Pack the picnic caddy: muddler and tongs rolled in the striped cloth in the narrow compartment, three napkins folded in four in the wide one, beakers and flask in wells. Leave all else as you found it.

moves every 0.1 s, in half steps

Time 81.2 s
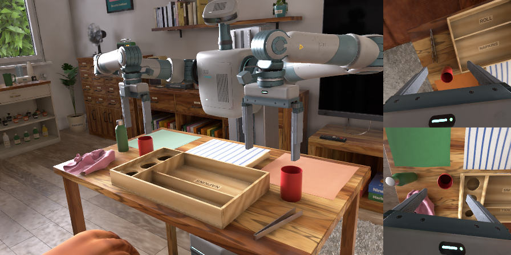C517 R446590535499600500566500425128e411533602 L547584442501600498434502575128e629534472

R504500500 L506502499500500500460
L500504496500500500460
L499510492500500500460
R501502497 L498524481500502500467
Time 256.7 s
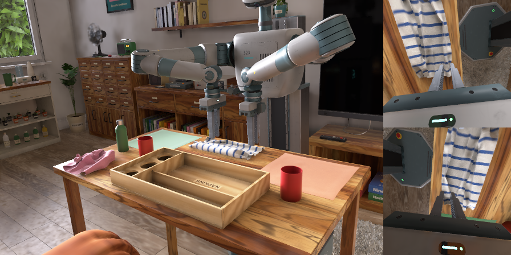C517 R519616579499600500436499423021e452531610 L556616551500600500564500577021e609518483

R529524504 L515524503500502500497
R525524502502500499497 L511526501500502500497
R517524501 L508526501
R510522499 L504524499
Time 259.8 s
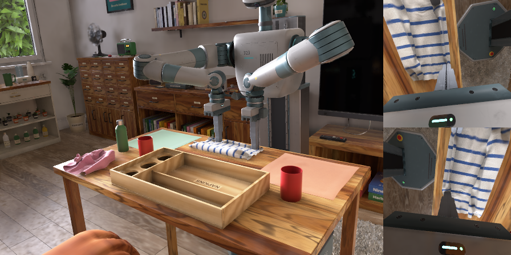C517 R523621580500600500435500424000e454537607 L558622552500600500565500576002e608523483

R502486499 L500488494
R503476497 L500480494
R503472497 L502474496
R503472497 L502474496
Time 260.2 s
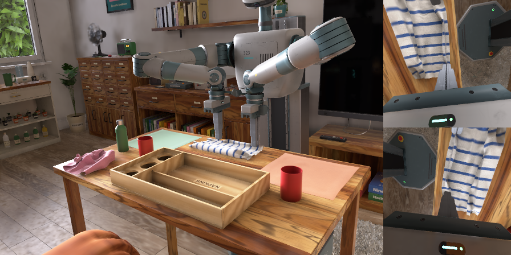C517 R524617580500600500435500424000e454535607 L558618552500600500565500576002e609521483

R502476499e464478566 L502476493
R502484499e463480568 L502484493e434470524
R502492499 Le432474525
L502500496
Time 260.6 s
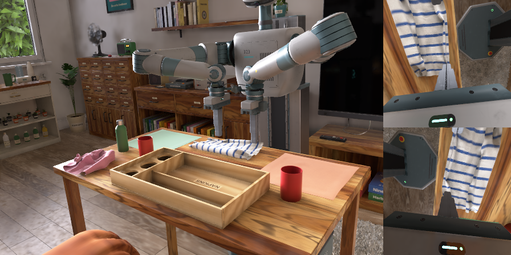C517 R524615580500600500435500424000e454531607 L558615551500600500565500576002e610517483

hold
hold
R502500499
hold
hold
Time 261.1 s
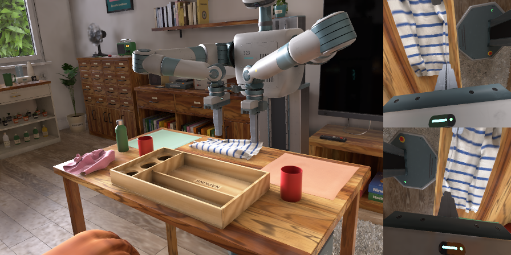C517 R524614580500600500435500424000e454531607 L558615551500600500565500576002e610517483

R503504497501500502525
R503508497
R503516497
R503524497
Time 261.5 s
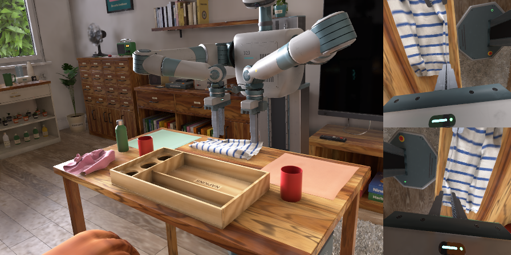C517 R524615579500600500435500424025e454531606 L558615551500600500565500576002e610517483

R503530497
R503532497
R503530497
R503524497
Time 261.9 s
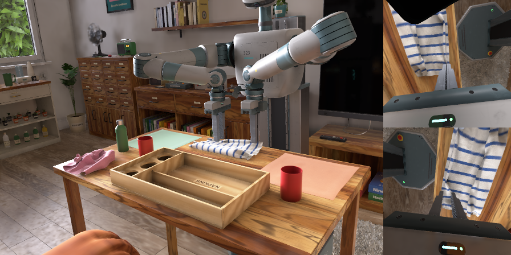C517 R524620579500600500435500424025e454535606 L558615551500600500565500576002e610517483

R503518497
R503512497
hold
R502504499
hold
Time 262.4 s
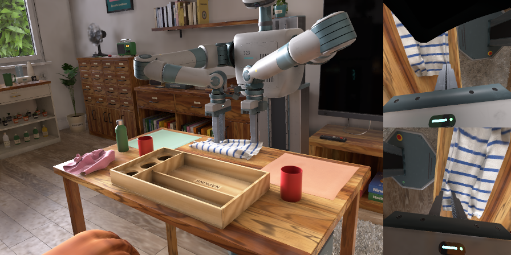C517 R524621579500600500435500424025e455537606 L558615551500600500565500576002e610517483

hold
R502504499500500500497
hold
hold
R502504499500500500497
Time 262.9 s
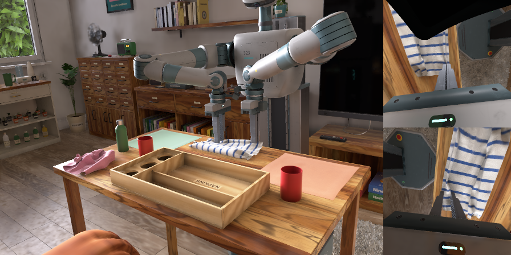C517 R524621579499600500435500424019e455537606 L558615551500600500565500576002e610517483

hold
R502504499500500500497
hold
R502504499500500500497
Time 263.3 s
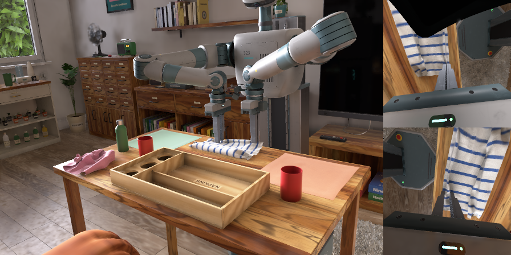C517 R524621579499600500435500424014e454537606 L558615551500600500565500576002e610517483

hold
R502504499500500500497
hold
R503504497500500500497
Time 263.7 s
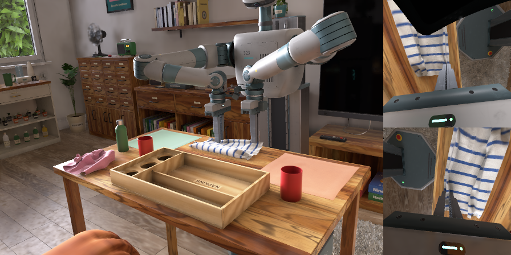C517 R524621579500600500436499424008e454537606 L558615551500600500565500576002e610517483

hold
R502504499500500500497
hold
R502504499
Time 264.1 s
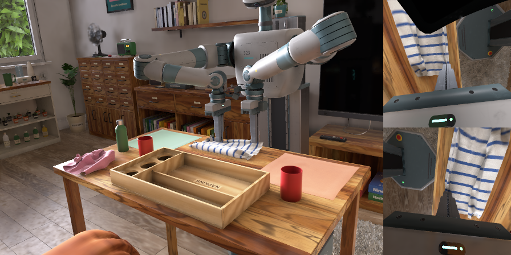C517 R524621579500600499436499424003e454537606 L558615551500600500565500576002e610517483

hold
hold
R502502499501500502497
R502500499
R502494499
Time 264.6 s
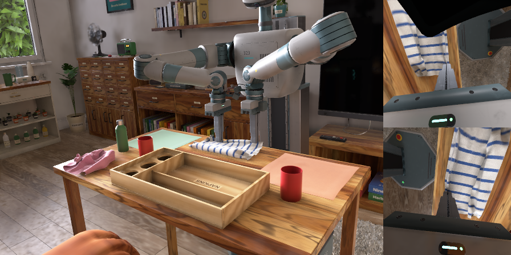C517 R524621579499600500436499424002e455537606 L558615551500600500565500576002e610517483

R502486499
R502478499
R502472499
R503472497
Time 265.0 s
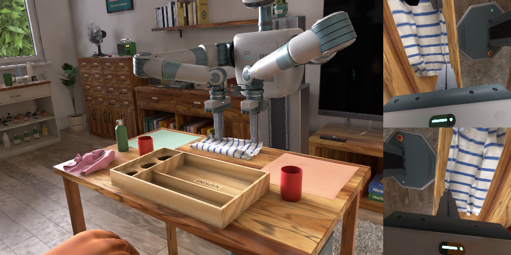C517 R524617579499600500436499424002e455535606 L558615551500600500565500576002e610517483

R503476497
R503482497e458480569
R502490499
hold
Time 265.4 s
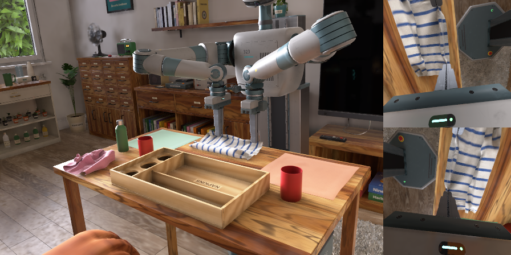C517 R524614579499600500436499424002e455531606 L557614551500600500565500576002e610516483

hold
hold
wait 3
R500500497 L502500496
R499496496 L502498493
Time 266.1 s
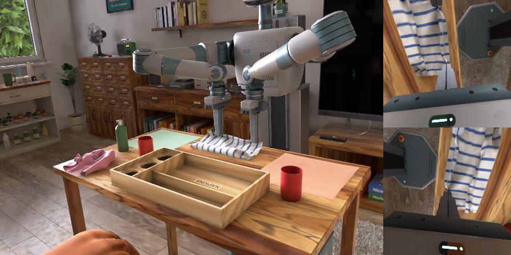C517 R524614579499600500436499424002e455531606 L557614551500600500565500576002e610516483

R496486493 L499488490
R495476488 L496478485
R493464485 L490466482
R487458482 L486458478
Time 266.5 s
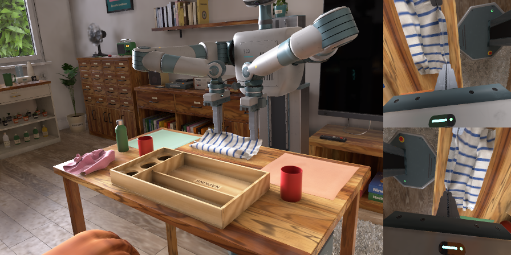C517 R523610578499600500436499424002e454528606 L556610550500600500565500576002e611514483

R484456477 L484456474
R480458473 L481458471
R474464469 L475466467
R470470465 L471470462
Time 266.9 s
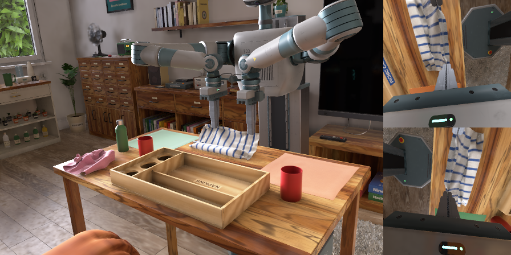C517 R519603574499600500436499423002e454522608 L552603545500600500565500576002e615509483

R468474462 L468474459
R467476460e456484584 L467476457
R465478459 L467478457
R465480459 L465482459
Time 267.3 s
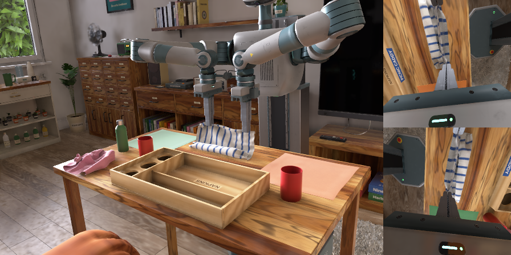C517 R513599567499600500436500424002e453519610 L547599539500600500565500576002e616507484

R464486457 L465488459e428476524
R464492460 L464494457e426480523
R464502460 L464504457e421490521
R464510460 L464512457e420496520
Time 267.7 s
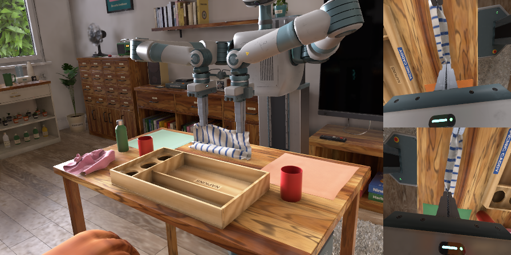C517 R507597561499600500436500424002e452518611 L540598533500600500565500576002e616506484

R462518458 L465518459
R464524460 L465522459
R465528461 L467528460
R469534466 L469534463
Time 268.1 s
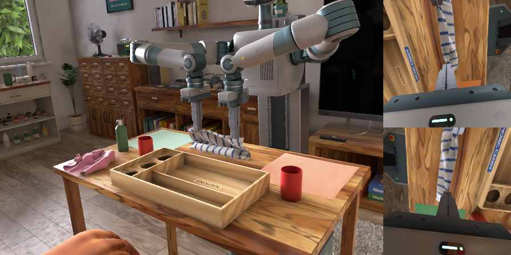C517 R501601555499600500436500424002e452521611 L534601526500600500565500576002e613509484

R473540468 L472540466
R476544471 L476544471
R478546474 L478548474
R478550477 L479550475
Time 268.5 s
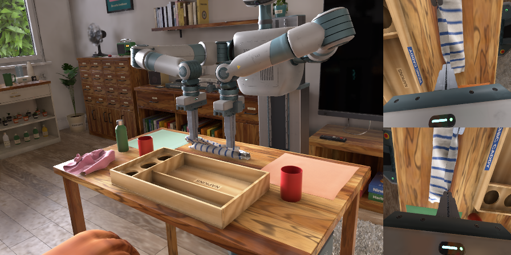C517 R496608550499600500436500424002e452525610 L530608522500600500565500576002e610514484

R482552481 L483554480e423520520
R487554485 L487554485e420520523
R492550491 L494550490
R498542494 L499544493
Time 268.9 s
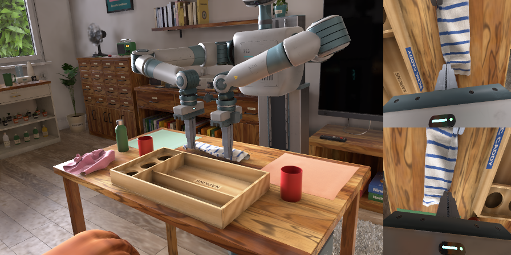C517 R494616548499600500436500424002e452531610 L527617520500600500565500576002e606519484

R502532499 L502532496
R502520499 L503522497
hold
hold
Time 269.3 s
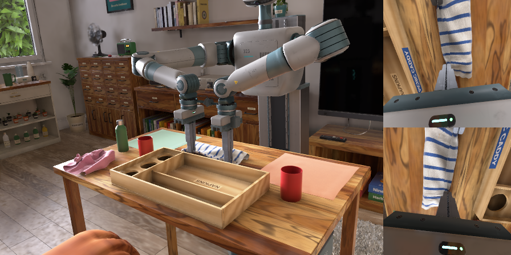C517 R494619548499600500436499424002e452533610 L527620520500600500565500576002e606521484

hold
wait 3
L503500500
hold
hold
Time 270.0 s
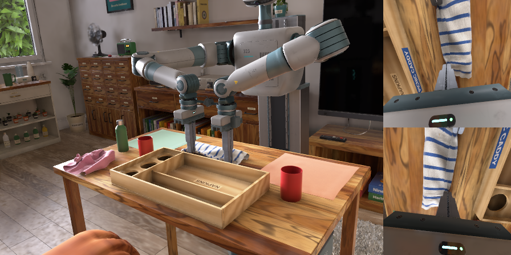C517 R494619548499600500436499424002e452533610 L527620520500600500565500576002e606521484

hold
R503502500500500500514 L502502499500500500514
hold
hold
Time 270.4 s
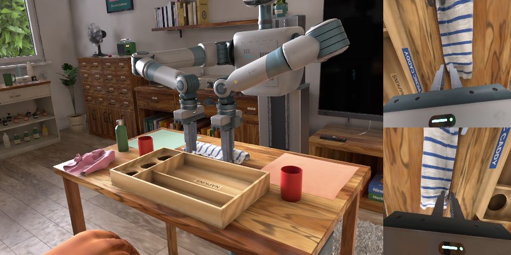C517 R494619548499600500436499424016e452533610 L527620520500600500565500576016e606521484

hold
R503502497
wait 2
R502502499 L503504497
R500504497 L502504496
R498506494 L499506493
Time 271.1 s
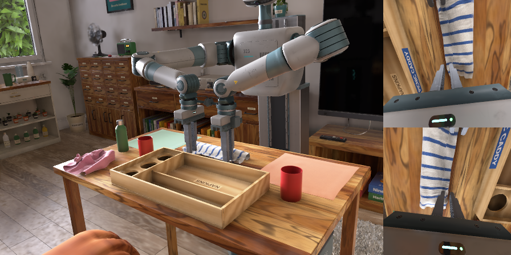C517 R494619548499600500436499424016e452534610 L527620520500600500565500576016e606521484

R494508490 L495508488
R489508483 L489508483
R484508477 L484506477
R480504473 L480504473
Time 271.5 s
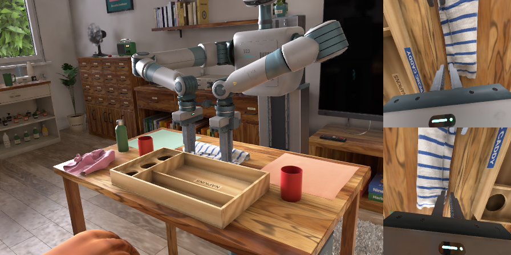C517 R492620546499600500436499424016e452534609 L525620518500600500565500576016e605522484

R478500471 L478500471
R479490475e475490545 L479490475
R482478481 L482480481e435480526
R484462493 L486466493e438470526
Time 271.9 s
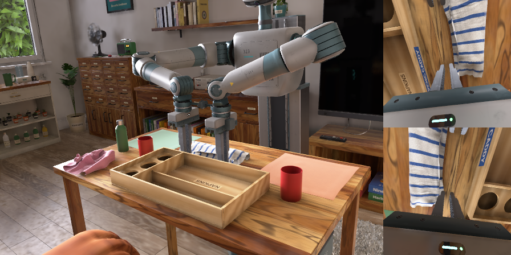C517 R488619542499600500436500424016e453533608 L522619514500600500565500576016e603522484

R485452504500500500500 L488458502e435464528
R483446520 L493456516
R483446533 L496460529
R479446544 L499468543
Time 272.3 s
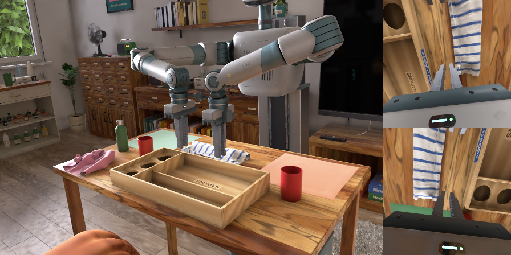C517 R485611544499600500435499424016e451527612 L520612516500600500565500576016e602518485

R480448554 L500472550
R478450558 L502476553
R475450560 L502478553
R476452559 L502480553
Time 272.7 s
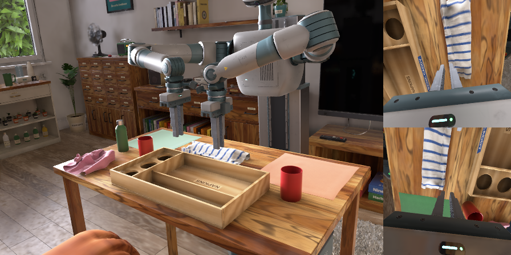C517 R481602553499600499436499424016e447522621 L519607524500600499565501576016e600514487

R478454558 L502480553
R481460552 L503482547e420470541
R485466544 L504486539
R490476529 L503490526
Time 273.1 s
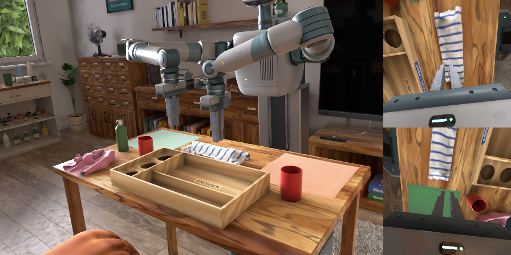C517 R477595563499600499436499424016e444518631 L519604533500600499565500576016e597511488

R496486517 L503496516
R498492507
hold
hold
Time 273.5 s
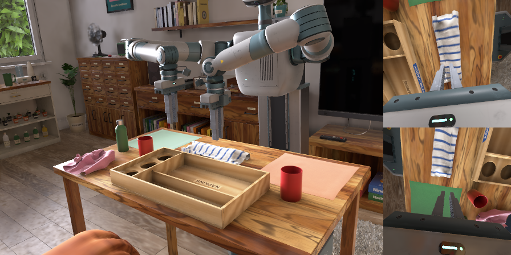C517 R476593565499600500436499424016e443517634 L519603535500600500565500576016e596510489

hold
L502502499500500500540
L501504502500500500540
R503502497 L499510508500500500540
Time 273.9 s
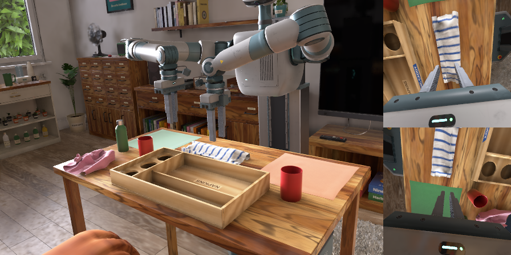C517 R476593565499600500436499424016e443517634 L519603536500600500565500576057e595510489

L499516517501500502516
L496522524
L494526531
L494530536
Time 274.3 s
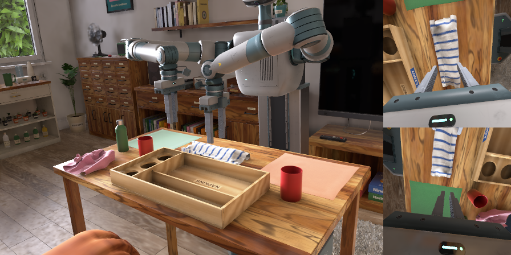C517 R476593565499600500436499424016e443517633 L518606540500600500565500576064e593512490

L494532539
L495534535
L496536529
L497534521500498500500
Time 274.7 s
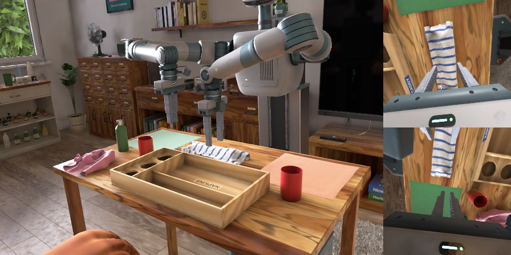C517 R476593565499600500436499424016e443517633 L517612546500600500565500576064e587515492

L497532513
L500524506
L503516500
L503510497
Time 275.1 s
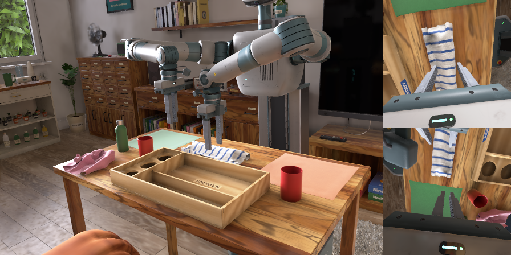C517 R476593565499600500436499424016e443517633 L517615547500600500564500577064e585517493

hold
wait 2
L503504497
L503506497
L503512497
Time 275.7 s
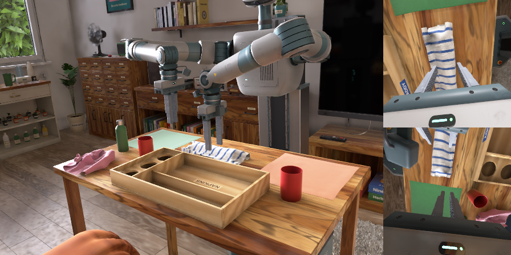C517 R476593565499600500436499424016e443517633 L517616547500600500564500577064e585518493

L503516497
L503516497
L503514497
hold
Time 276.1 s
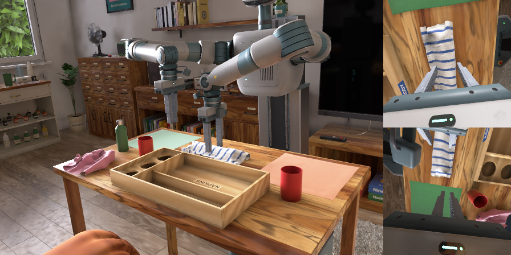C517 R476593565499600500436499424016e443517633 L517618547500600500564500577064e585519493

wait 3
L503504497
L503506497
L503510497
L503512497
